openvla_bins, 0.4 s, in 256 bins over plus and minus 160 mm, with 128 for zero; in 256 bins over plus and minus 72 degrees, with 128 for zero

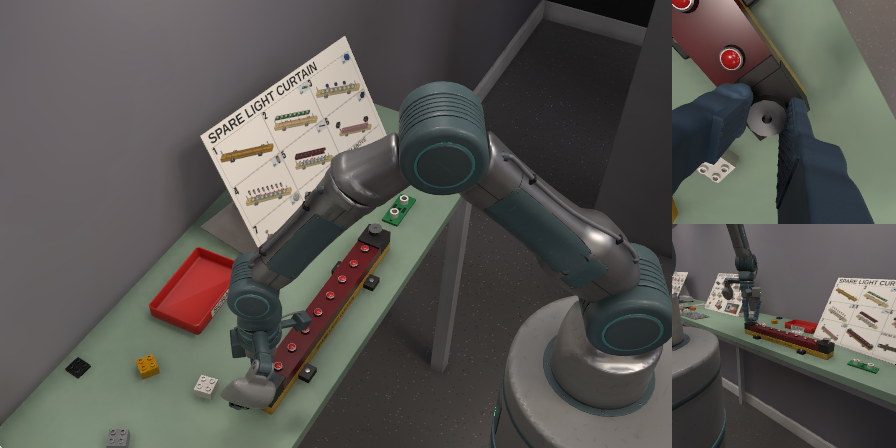R -119 264 1433, -1 70 71, 15 70 -69, 24. Base. Camera 1276, 0 -70 -71

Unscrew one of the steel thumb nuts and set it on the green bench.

134 124 132 128 68 66 0 128 128 128
